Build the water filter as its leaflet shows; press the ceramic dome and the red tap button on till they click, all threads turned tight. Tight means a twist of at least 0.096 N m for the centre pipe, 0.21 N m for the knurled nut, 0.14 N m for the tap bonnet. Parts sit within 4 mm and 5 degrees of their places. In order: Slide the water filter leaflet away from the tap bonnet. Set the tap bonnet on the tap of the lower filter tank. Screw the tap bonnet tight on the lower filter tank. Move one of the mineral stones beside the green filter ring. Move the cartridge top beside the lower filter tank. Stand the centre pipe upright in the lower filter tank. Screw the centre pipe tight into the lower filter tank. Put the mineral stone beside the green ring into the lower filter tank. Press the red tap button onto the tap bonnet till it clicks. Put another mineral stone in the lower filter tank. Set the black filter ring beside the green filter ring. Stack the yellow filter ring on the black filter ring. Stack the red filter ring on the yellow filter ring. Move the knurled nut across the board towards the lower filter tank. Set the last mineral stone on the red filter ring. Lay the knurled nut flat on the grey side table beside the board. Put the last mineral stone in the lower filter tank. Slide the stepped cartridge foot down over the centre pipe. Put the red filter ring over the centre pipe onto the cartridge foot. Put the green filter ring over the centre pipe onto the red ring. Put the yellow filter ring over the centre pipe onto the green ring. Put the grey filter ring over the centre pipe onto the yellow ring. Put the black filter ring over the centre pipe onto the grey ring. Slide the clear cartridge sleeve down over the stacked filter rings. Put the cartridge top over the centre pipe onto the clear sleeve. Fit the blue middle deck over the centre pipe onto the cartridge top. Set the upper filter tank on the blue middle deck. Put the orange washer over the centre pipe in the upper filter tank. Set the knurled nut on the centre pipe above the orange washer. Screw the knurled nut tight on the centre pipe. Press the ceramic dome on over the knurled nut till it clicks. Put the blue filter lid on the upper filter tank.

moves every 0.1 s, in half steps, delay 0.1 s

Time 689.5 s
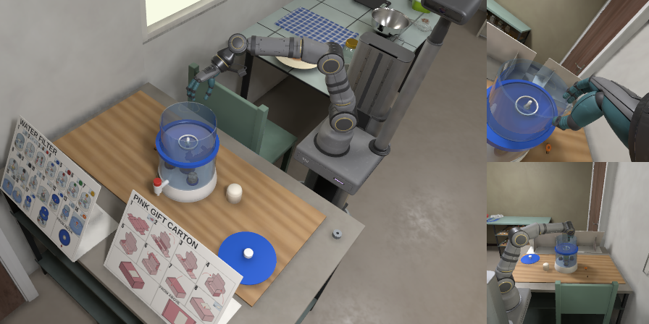C549 R484748530484595472413473459039t513513605i520565605m505565605e591714552

R415570546464558470500
R428604539469548477500
R441628533472540485500
R449640530475534489500
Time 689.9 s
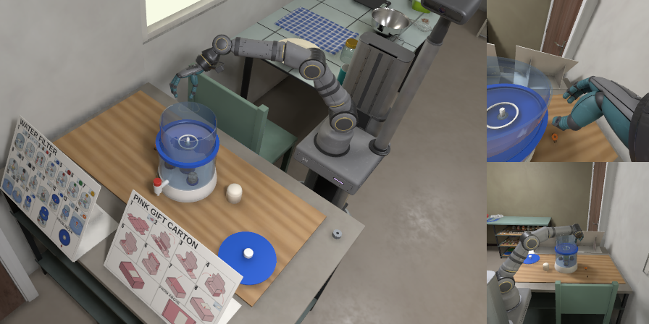C549 R470757538490590458401485492039t513514605i520565605m505565605e579722553

R451644528475532491500
R453646528475530491500
R453646526475530493500
R455646527475528495500
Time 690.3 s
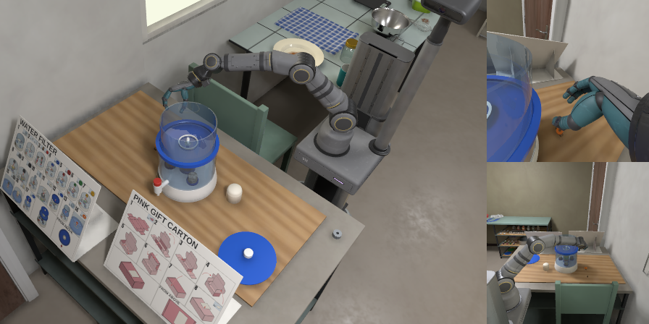C549 R462778542486584447401491512039t513514605i520565605m505565605e571730556

R455646525475528497500
R457644527475528497500
R459632525478526499500
R464616522480524500500
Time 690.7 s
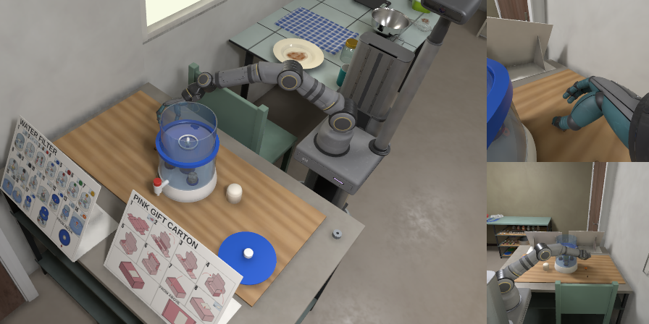C549 R455801546480577439404497527039t513514605i520565605m505565605e564742560

R472592517484518502500
R479568513488514501500
R487542508
hold
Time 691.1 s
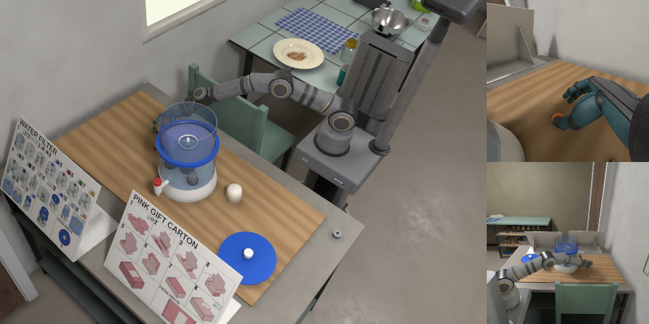C549 R450817549473570434407500538039t513514605i520565605m505565605e559755564

R498506500
hold
hold
hold
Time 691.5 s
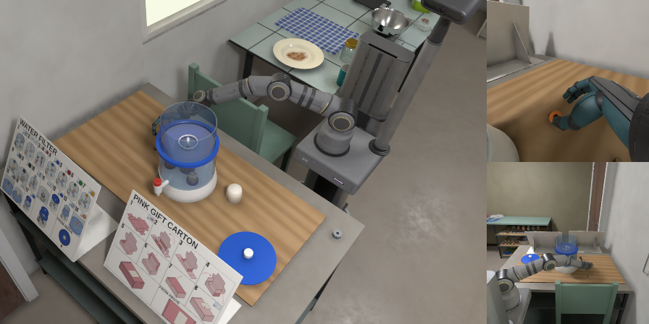C549 R449820550472569434408500539039t513514605i520565605m505565605e559758564

Rt500497500i500504501m500496498
Rt500490501i498511502m499483489
Rt500482500i495519500m499476476
Rt500480499i494519498m500477465
Rt500485498i495512497m501488470
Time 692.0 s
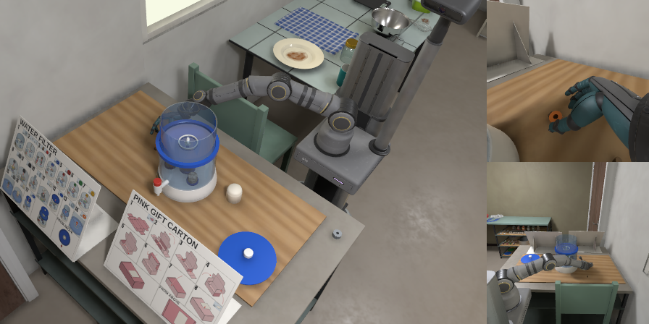C549 R449820550472569434408500539049t513501605i517581606m504544588e559758564

Rm501496482
hold
Rm500500497
R500502498t500502501i500497501
R497510488t500508501i500491501
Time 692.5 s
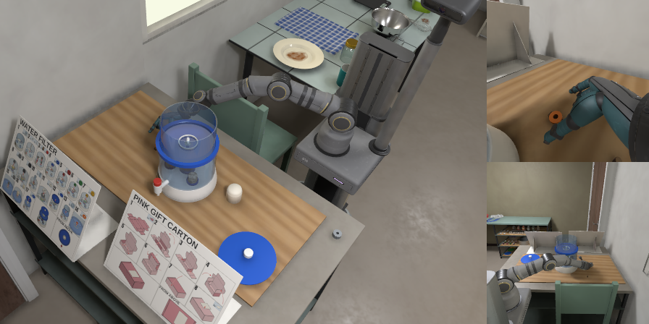C549 R449820550472569434408500539060t513490603i513588604m505537563e559758564

R493520479500502500500t500511501i500488501
R491530473t500511501i500490500
R491536475t500509501i500494499
R494540481t500506499i500493499
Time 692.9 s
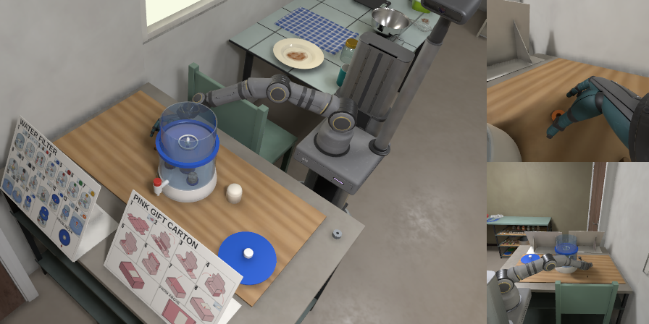C549 R448822547471569434408500540044t513499606i513575606m505537562e558760563

R497540488t500503498i500491499
R498530496t500506499i500496500
Rt500501500
Rt500504500i500494500
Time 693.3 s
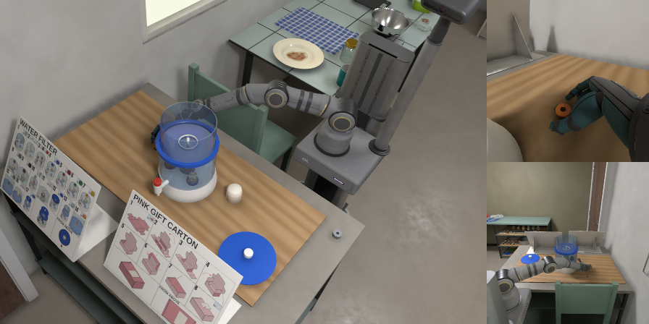C549 R447828545471569434408500540032t513507605i513567605m505537562e557765562

Rt500501500i500497500
Rt500504500
Rt500504500
Rt500504499i500494499m500500499
